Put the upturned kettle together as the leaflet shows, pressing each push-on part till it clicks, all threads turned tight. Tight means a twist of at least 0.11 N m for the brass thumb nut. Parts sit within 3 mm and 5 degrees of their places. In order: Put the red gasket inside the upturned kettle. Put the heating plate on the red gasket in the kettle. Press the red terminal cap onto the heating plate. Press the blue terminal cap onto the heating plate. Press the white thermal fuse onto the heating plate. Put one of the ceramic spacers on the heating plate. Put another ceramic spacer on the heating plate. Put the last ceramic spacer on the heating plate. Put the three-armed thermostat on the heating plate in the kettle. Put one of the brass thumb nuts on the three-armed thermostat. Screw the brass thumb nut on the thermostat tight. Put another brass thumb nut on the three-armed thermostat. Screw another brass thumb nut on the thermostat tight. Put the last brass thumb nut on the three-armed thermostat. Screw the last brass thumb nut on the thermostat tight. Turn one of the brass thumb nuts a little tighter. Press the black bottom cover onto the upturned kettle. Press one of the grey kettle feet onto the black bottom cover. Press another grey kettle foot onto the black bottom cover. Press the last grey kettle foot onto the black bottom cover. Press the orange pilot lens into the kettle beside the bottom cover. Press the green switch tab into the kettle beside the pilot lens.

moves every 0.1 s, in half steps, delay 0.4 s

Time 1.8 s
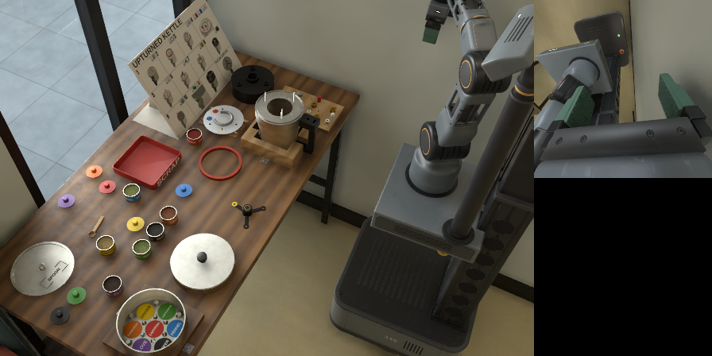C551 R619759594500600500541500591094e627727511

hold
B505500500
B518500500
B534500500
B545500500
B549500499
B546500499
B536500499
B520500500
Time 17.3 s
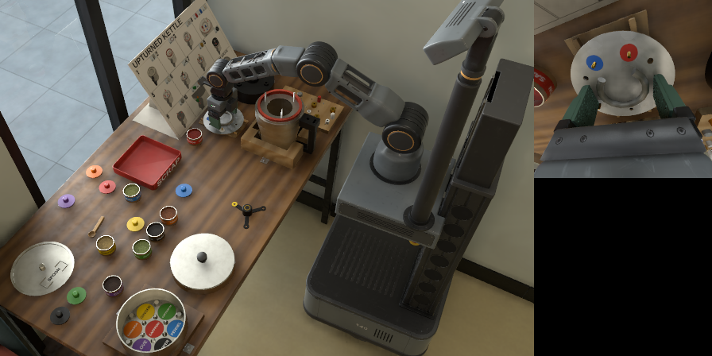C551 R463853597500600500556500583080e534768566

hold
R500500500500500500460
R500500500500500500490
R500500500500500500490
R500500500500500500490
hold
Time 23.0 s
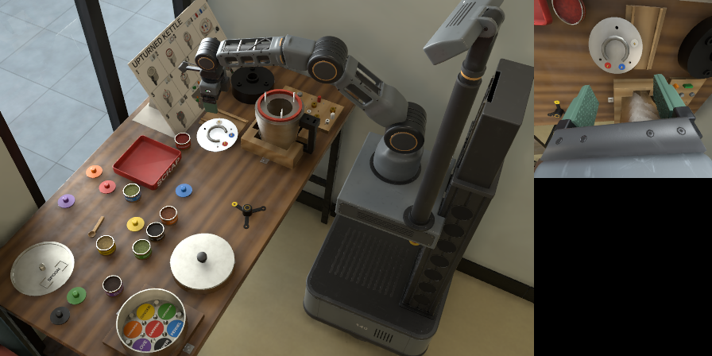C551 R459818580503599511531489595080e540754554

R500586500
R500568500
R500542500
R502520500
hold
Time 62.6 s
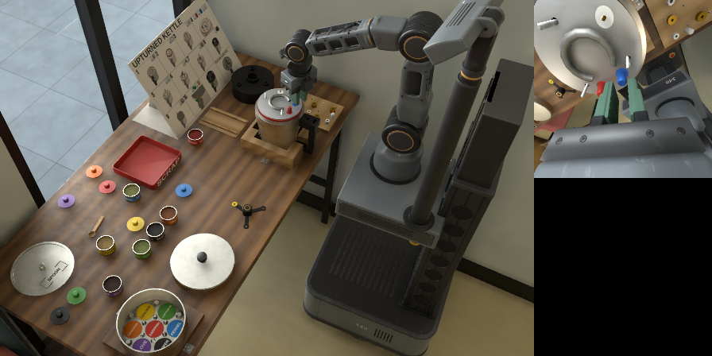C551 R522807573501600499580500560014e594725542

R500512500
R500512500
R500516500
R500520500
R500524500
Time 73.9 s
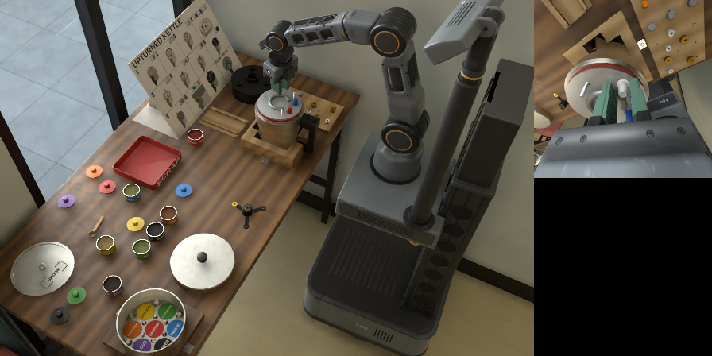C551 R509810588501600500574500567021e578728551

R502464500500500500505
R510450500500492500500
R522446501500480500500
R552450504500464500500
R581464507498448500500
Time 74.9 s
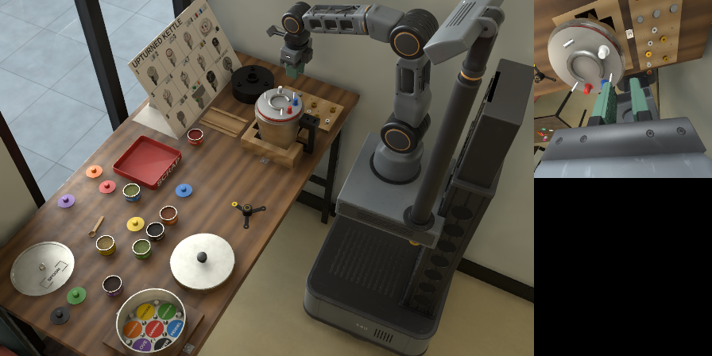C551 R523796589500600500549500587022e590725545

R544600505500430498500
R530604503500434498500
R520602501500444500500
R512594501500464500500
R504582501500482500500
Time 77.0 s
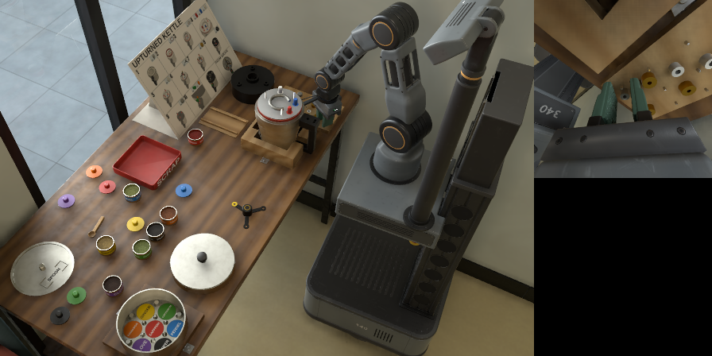C551 R547851592500600500448500586022e580729559

hold
hold
hold
hold
hold
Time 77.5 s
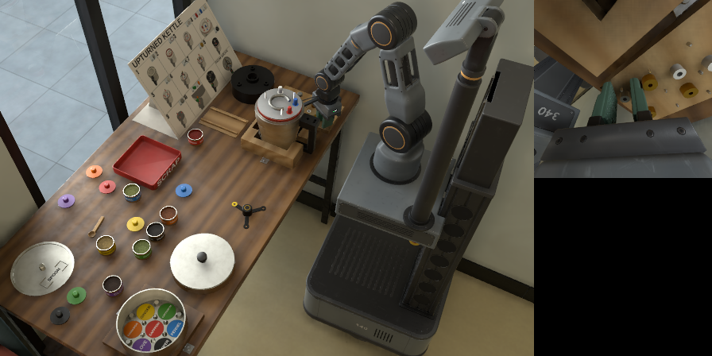C551 R547852592500600500449500586022e579730559

hold
hold
R500482500
R500460500500498500500
R500438500500496500500
R498424500500492500500
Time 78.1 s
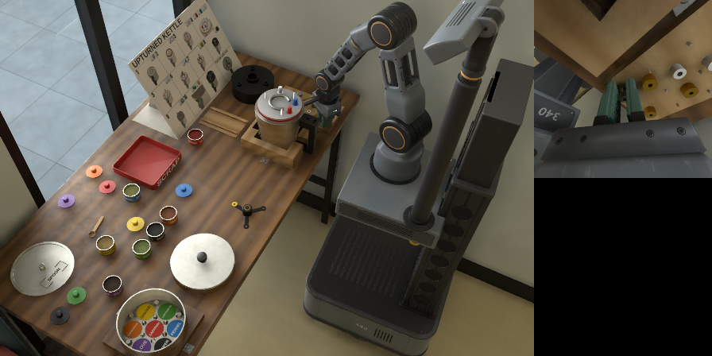C551 R547852592500600500449500586012e579730559

R495410495500484500500
R492404492500478500500
R484402488500474498500
R480402483499470498500
R471406474498466500500
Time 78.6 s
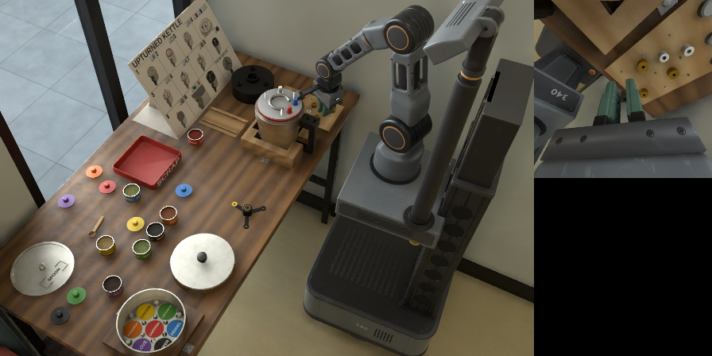C551 R547837591500600501445499583012e588726551

R460414468498466500500
R448426459500466500500
R438438450500466500500
R432458442498468500500
R424478438498468500500
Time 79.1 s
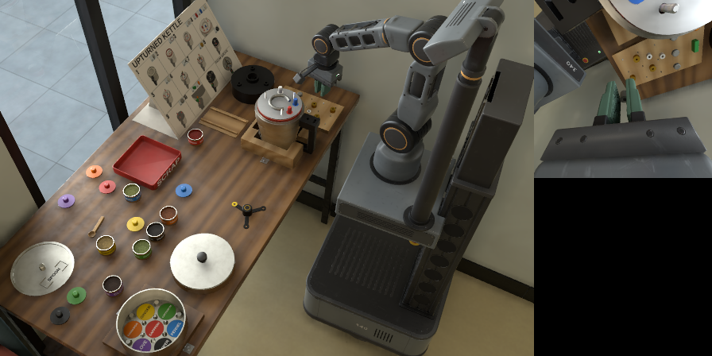C551 R541810586500600501424499565012e601725538

R420498438500470500500
R424512438500474500500
R438520450498480500500
R452524462498486500500
R467524474
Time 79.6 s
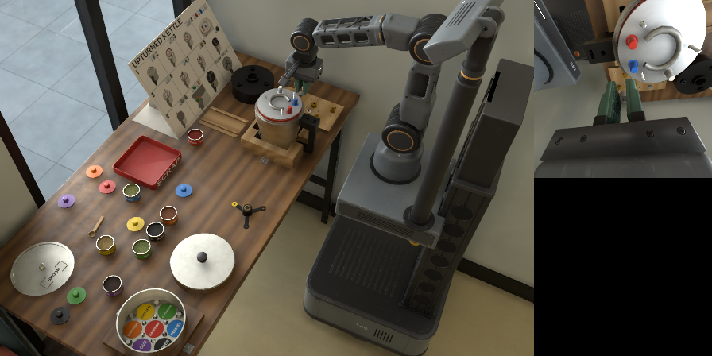C551 R523797571500600501408500539012e600725539

R480520483500498502500
R491512494
hold
hold
hold
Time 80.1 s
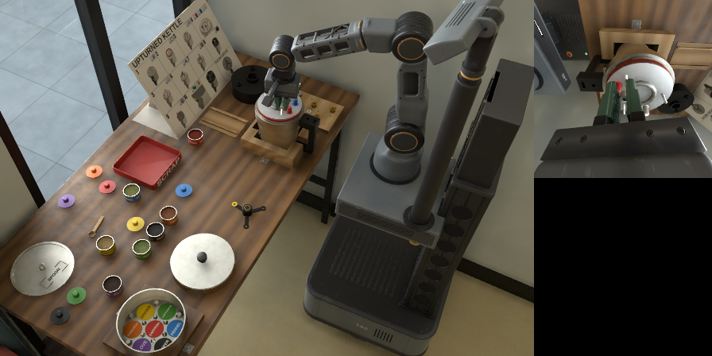C551 R510803560501600501403501526012e589725542

R500502500
R500506500
R500508500
R500508500
R500510500
R500510500
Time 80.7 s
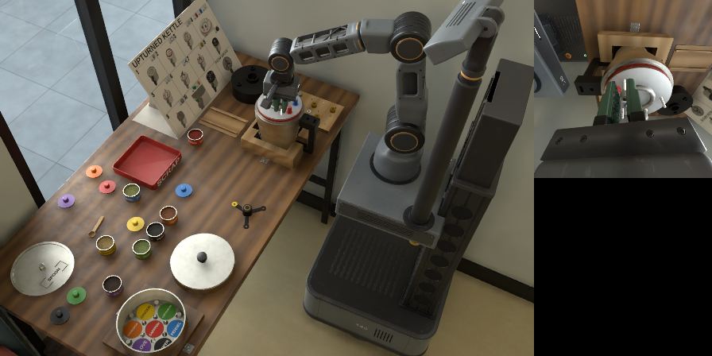C551 R509804560500600501403500526012e588725542

R500506500
hold
hold
R500510500
R500520500
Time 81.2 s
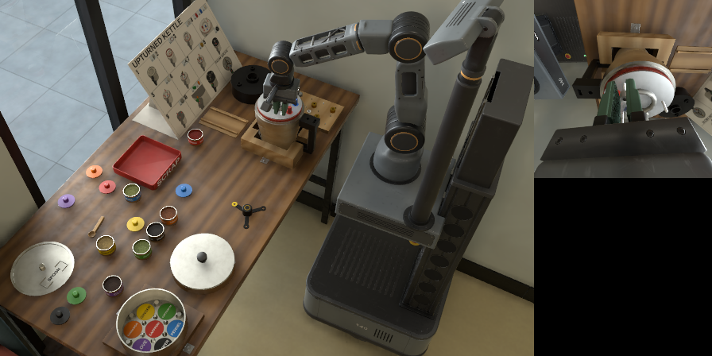C551 R509806560500600501403500526012e587726542

R500522500
R500520500
R500514500
R500508500500500500510
R500504500500500500505
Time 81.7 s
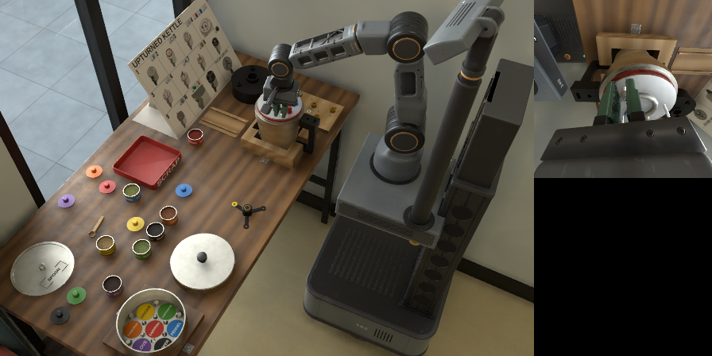C551 R509809560500600501403500526012e586726542

hold
hold
hold
hold
hold
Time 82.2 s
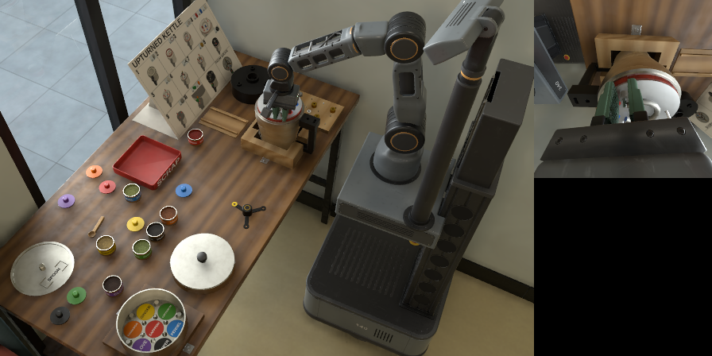C551 R509812559500600501403500526021e585726543

hold
R502482500
R501460502
R502434507
R506418516500502500505
R515420539500506500500
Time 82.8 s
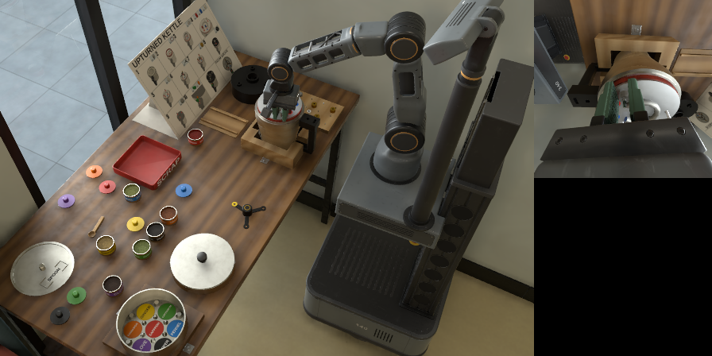C551 R509812559500600501403500526017e585726543

R522434561500508498500
R528462579500508498500
R533492586500508500500
R536516589500508500500
R535536587500510500500
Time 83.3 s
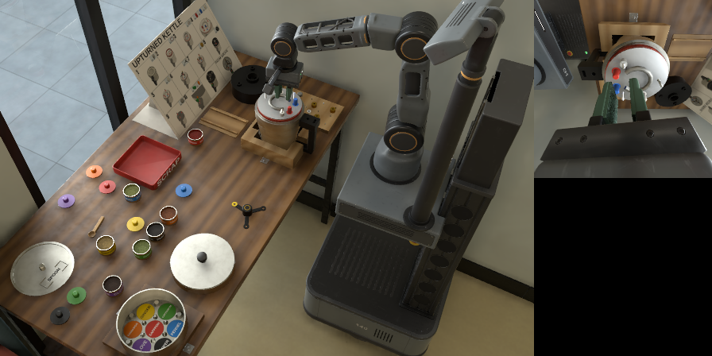C551 R512793566500600501404500529022e591725542

R530554579500510500500
R528564573500510500500
R523574565502510500500
R521582557502508500500
R517590547500508500500
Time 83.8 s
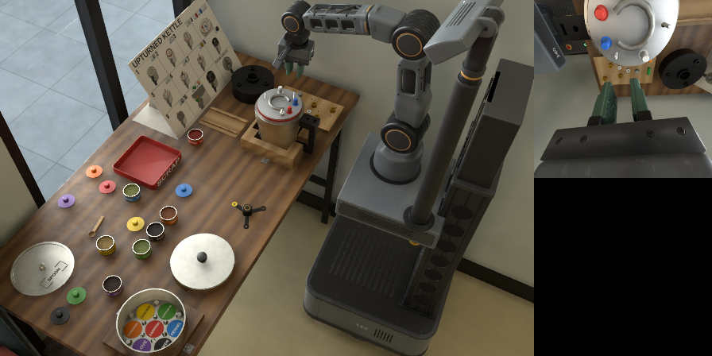C551 R521795589500600500407500537022e591725544

R513596538500508500500
R510598527502508500500
R508598516502508500500
R504594509
R501584504
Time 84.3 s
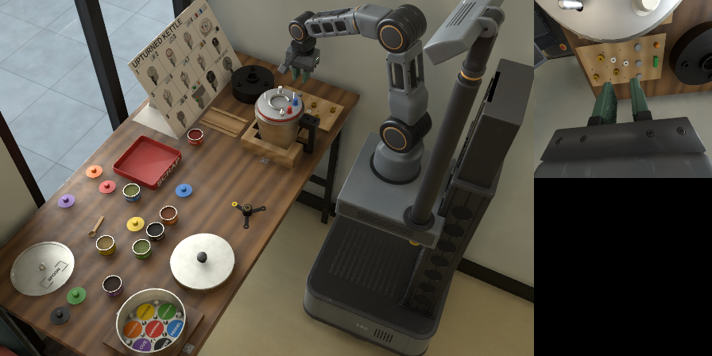C551 R527816605500600499410500544022e584727553

R500560500
R500536500
R500516500
hold
hold
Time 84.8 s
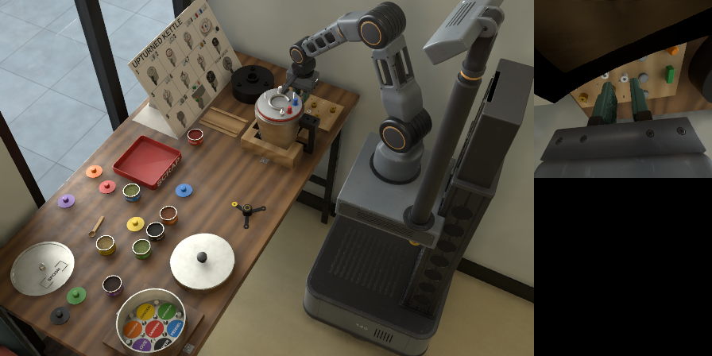C551 R528841608500600500412500548022e574733564

hold
R500512500
R500524500500502500500
R500530500
R500526500
R500520500
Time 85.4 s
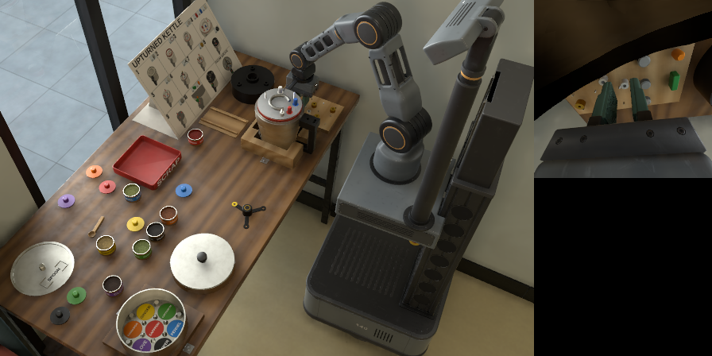C551 R528844608500600500412500548022e572734566

R500512500
R500506500
hold
hold
R500500500500500500478
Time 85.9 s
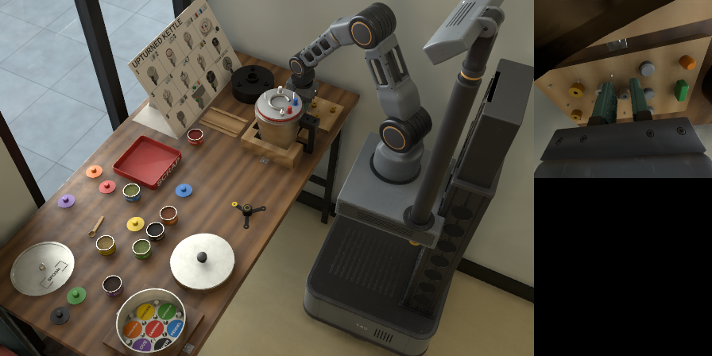C551 R528851608500600500413500549022e568737569

hold
hold
hold
hold
hold
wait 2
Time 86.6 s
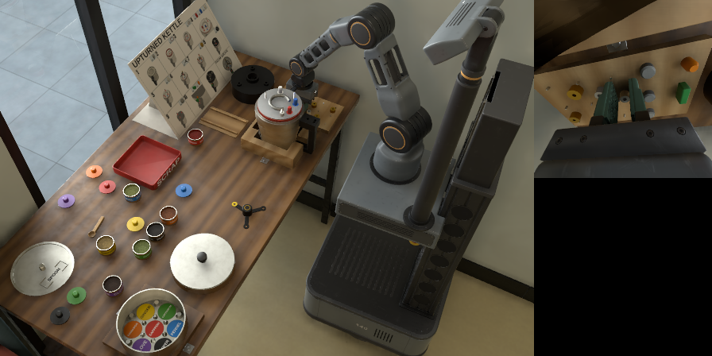C551 R528852608500600500413500549014e568737569

R500482500
R500462500
R500442500500506500500
R498426500500514500500
R497412497500528498500
R493404494499544498500
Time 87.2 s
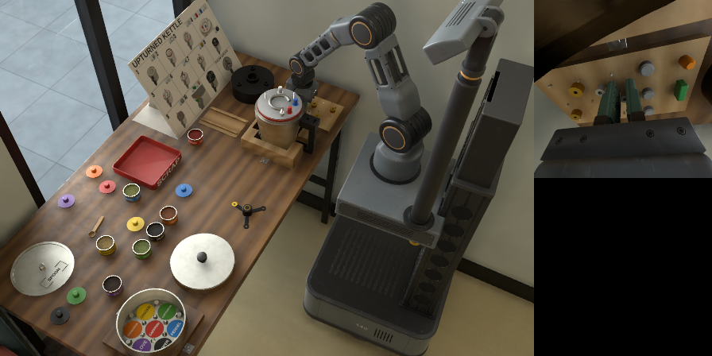C551 R528849609500600500413500549012e569737569

R490402491498556500500
R484402488500560500500
R476404482500564500500
R469408476500566500500
R460418470500568500500
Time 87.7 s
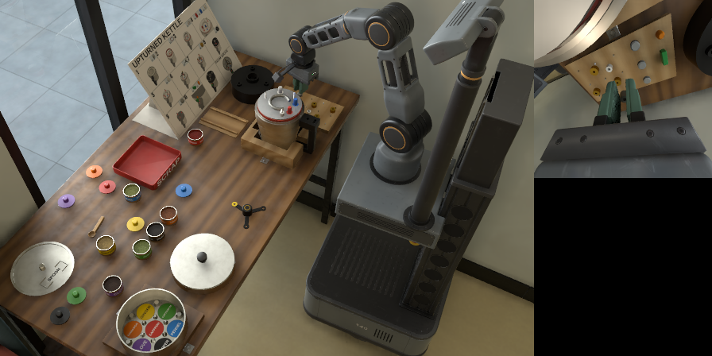C551 R527826608500600500429500570012e578730560

R450428461500568500500
R436446451498566500500
R429466446498564500500
R425492445500560500500
R427514445500554500500
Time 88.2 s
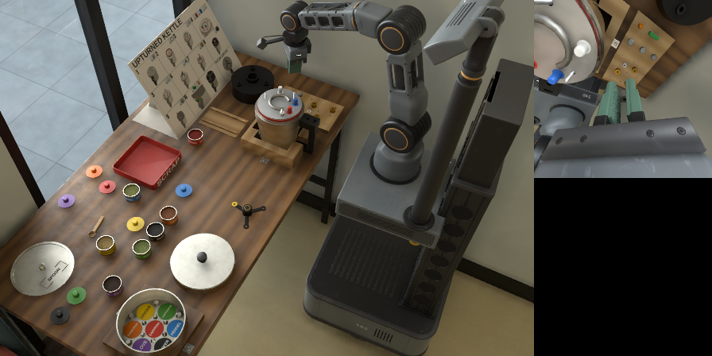C551 R518801601501600501484499599012e583727552

R441530455500542502500
R460536470500528502500
R479532485500516502500
R489526493
R497514497
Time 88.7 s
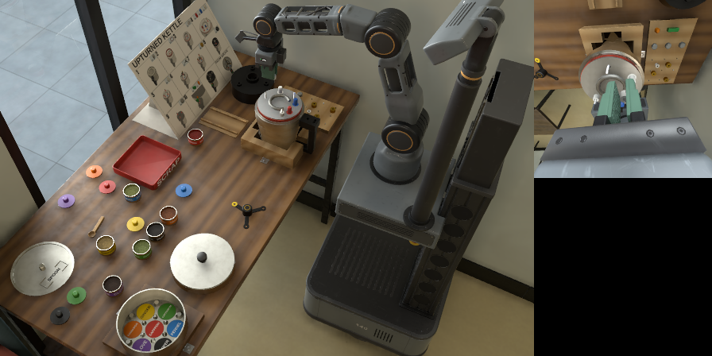C551 R499797586502600500538499592012e575729551

hold
hold
R500504500
R500506502
R500508502
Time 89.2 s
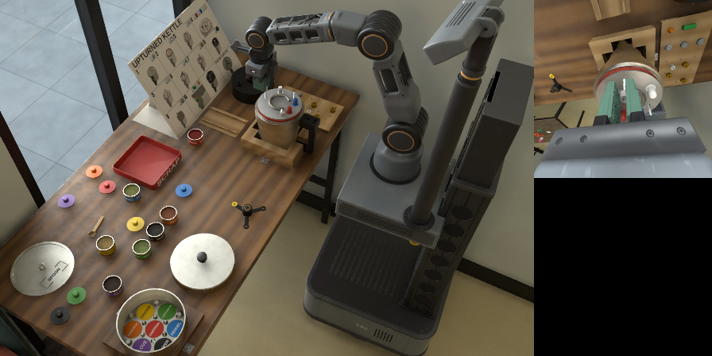C551 R495804583501600500547500588012e570731551

R500508500
R500510500
R500510500
R502508500
hold
hold
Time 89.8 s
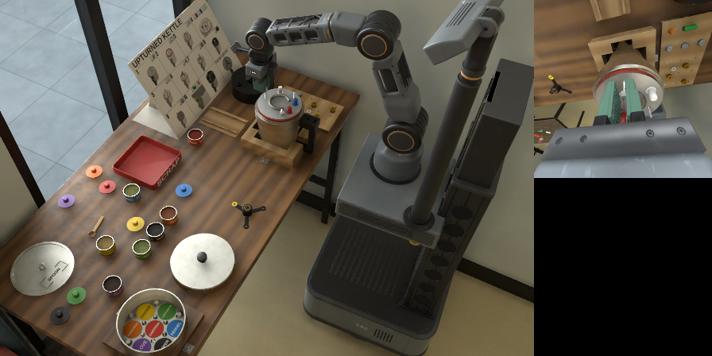C551 R495805583501600500547500588012e570731551

hold
R498508500
R500518500
R500522500
R500520500
R500514500
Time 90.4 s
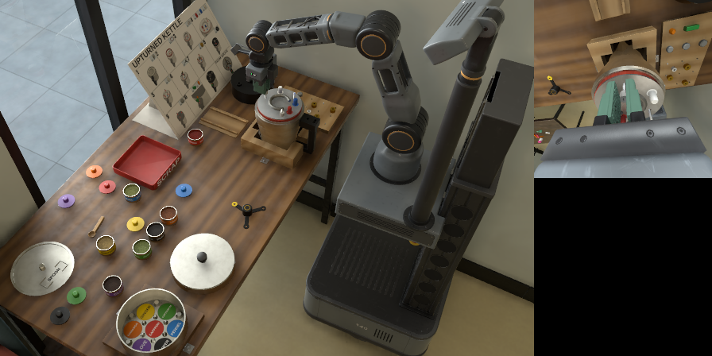C551 R495807583501600500547500588012e570731552

R500508500500500500510
R500504500500500500505
hold
R500502500
hold
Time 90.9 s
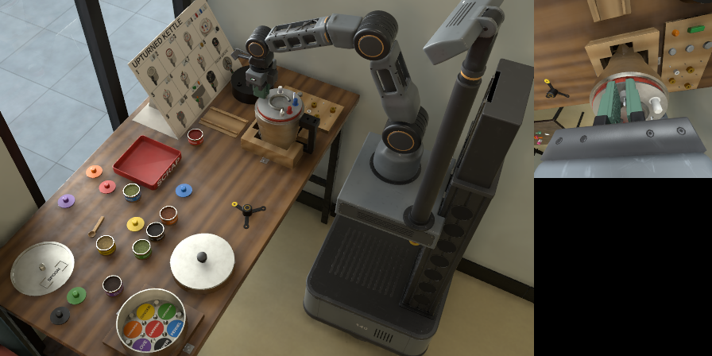C551 R495812583501600500547500588012e568732552

hold
hold
hold
R500480500
R502458500
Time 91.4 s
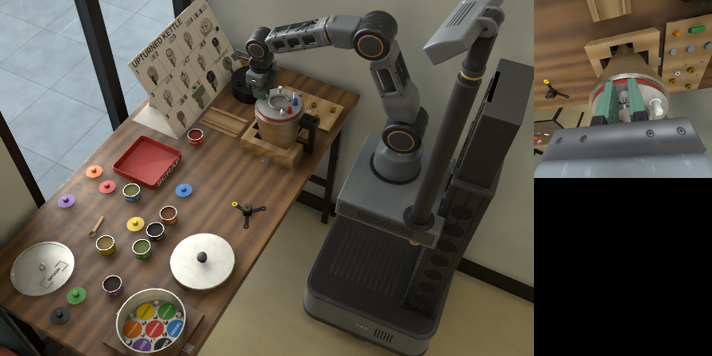C551 R495812583501600500547500588017e568732552

R505436503500502500500
R514424510500506500505
R534432521500510500500
R554454534500512500500
R572488544500514500500
R580516550500516500500
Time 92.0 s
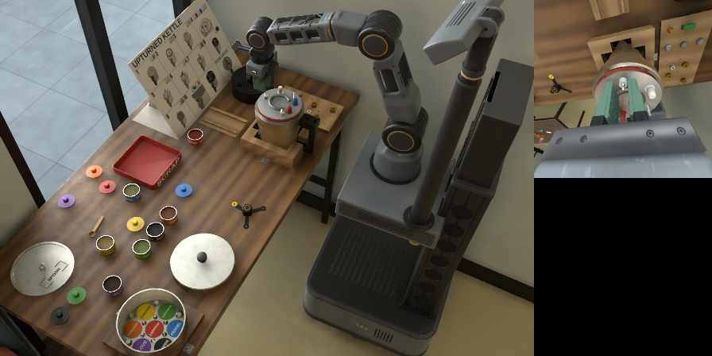C551 R496802583501600500548500588017e571731551

R580536550500516500500
R577548547500516498500
R574556545500516498500
R566560541500514500500
R554554534500510500500
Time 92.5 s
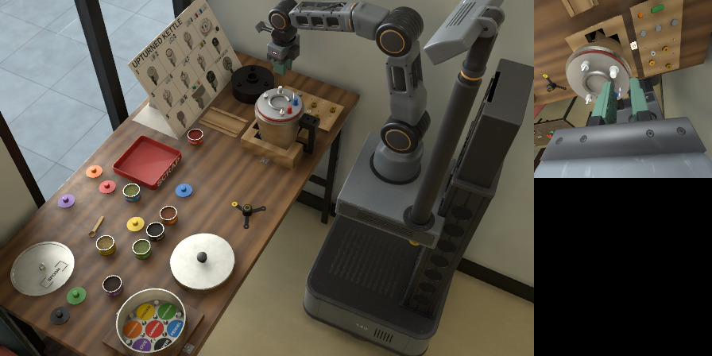C551 R513797594500600500559500580022e582727550

R539546524500506500500
R521548513
R509556506502502499500
R501576502
R500594500500500500500
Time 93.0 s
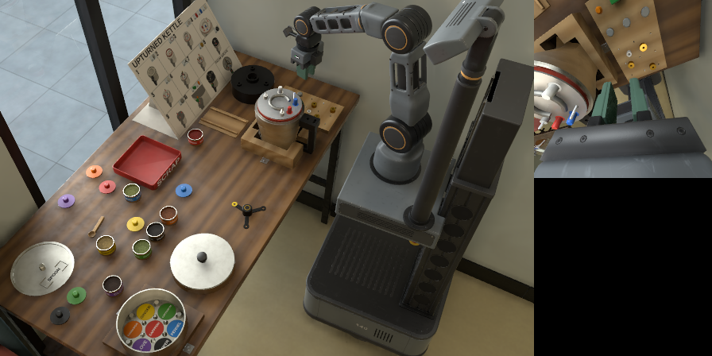C551 R531811605500600499569501573022e587726551

R498596500
R500586500
R500562500
R500538500
R500516500
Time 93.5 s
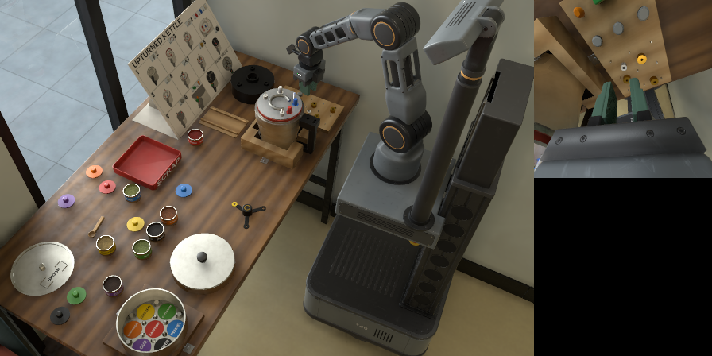C551 R533832607500600499570500572022e581729558

R500504500
hold
hold
R500512500
R498526500
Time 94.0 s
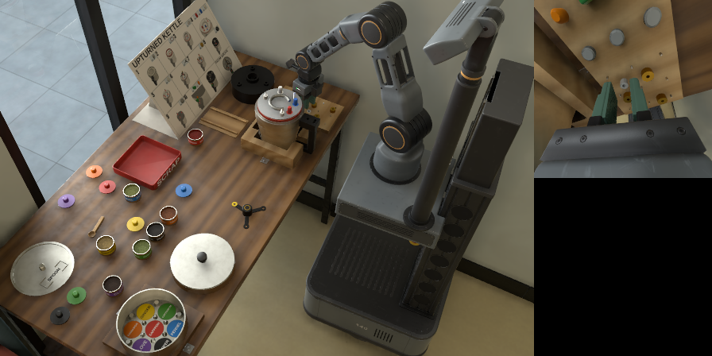C551 R533844607500600500570500572022e574733565

R498530500
R500524500502500500500
R502518500
R500514500
hold
hold
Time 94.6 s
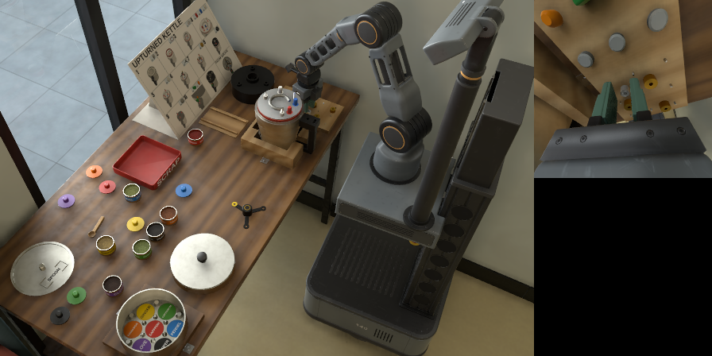C551 R533849607500600500570500572022e572735567

R500500500500500500478
hold
hold
hold
hold
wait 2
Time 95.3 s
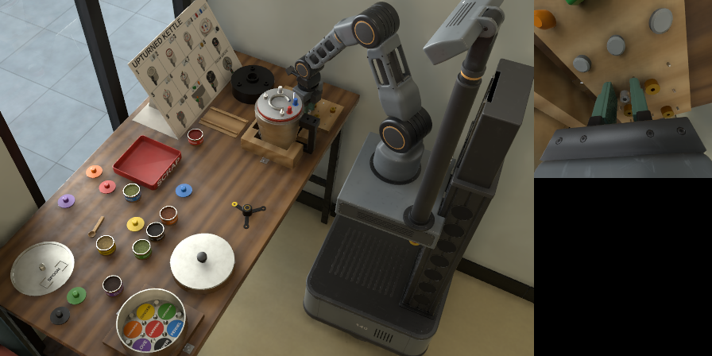C551 R533852607500600500570500572022e570736568

hold
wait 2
R500480500
R500454500
R500426500
R500404500
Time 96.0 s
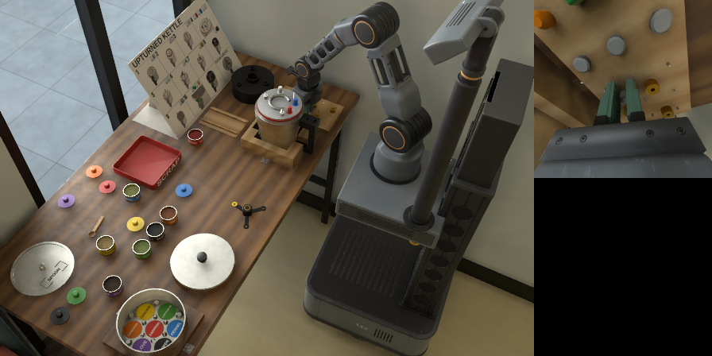C551 R533852607500600500570500572012e570736568

R500394500
R500394500
R500406500
R500422498498502500500
R497442495500516500500
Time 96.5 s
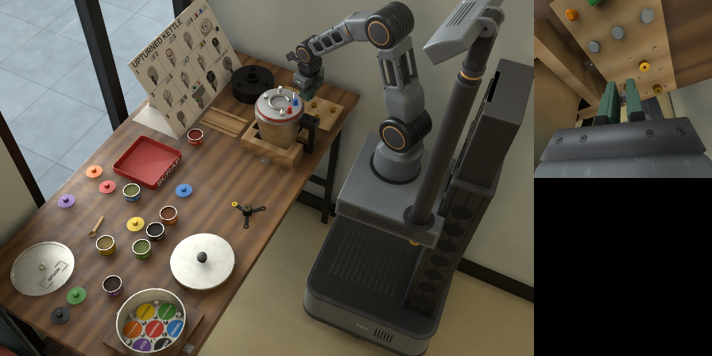C551 R533834607500600501570500572012e578730561

R495456488500534500500
R489462477500552500500
R485464470500566500500
R484468465500574500500
R484472465500576500500
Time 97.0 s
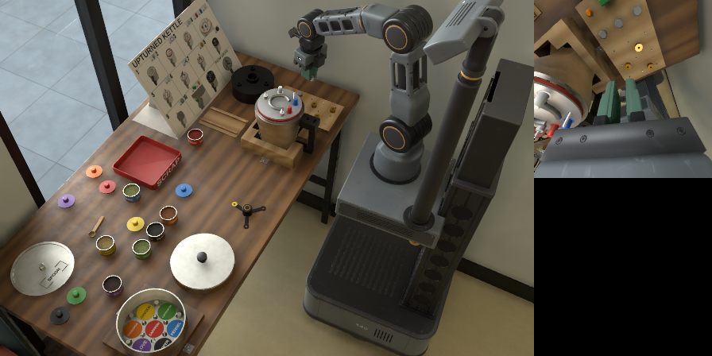C551 R532812606500600501576500565012e587726551

R482476463500574500500
R481480460498574501500
R481486458500576502500
R481490458500574500500
R481500458498566500500
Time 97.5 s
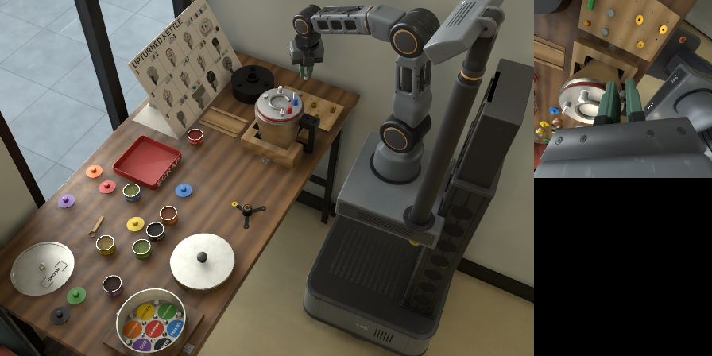C551 R528803597500600501600500506012e591725546

R484512465500554500500
R489518479500534500500
R496516491500516500500
R499512498
hold
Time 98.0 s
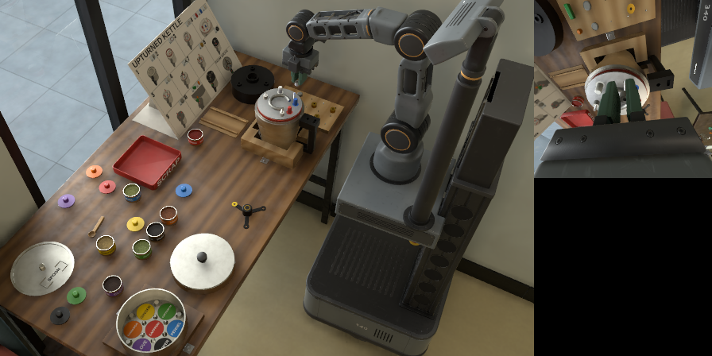C551 R523800585501600500582500443012e593725544

R500500500
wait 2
R500502500
R500504502500502500500
R500506502
R500508500
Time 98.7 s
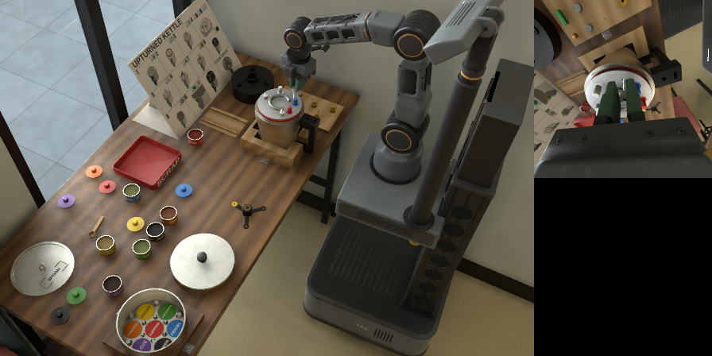C551 R522803583501600501575500434012e592725544

R500510500
R500510500
R502508500
hold
R500500500
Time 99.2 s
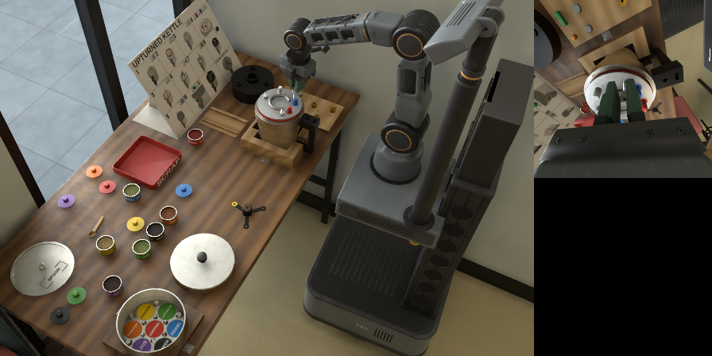C551 R522805583501600501575500434012e591725544

hold
hold
R500510500
R500518500
R500522500
R500520500
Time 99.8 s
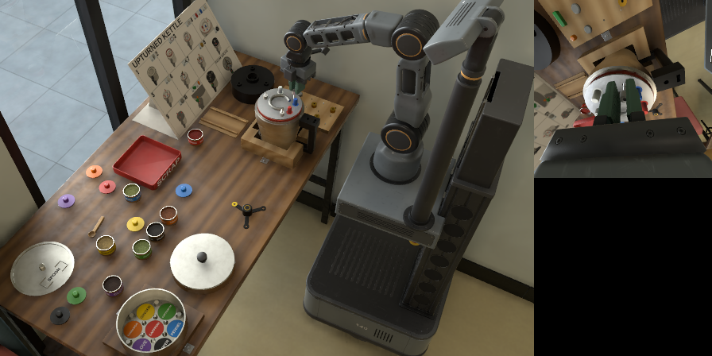C551 R522806583501600501575500434012e591725544

R500514500
R500508500500500500510
R500504500500500500505
R500502500
hold
